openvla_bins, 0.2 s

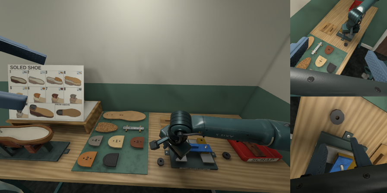R 107 235 476, 0 74 67, -59 -54 60, 45. L -188 -35 179, 71 25 65, 35 68 -64, 110. Base. Camera 532, 0 -84 -54

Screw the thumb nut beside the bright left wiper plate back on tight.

115 138 130 114 66 76 103 128 128 128 128 128 128 255 128 128 128
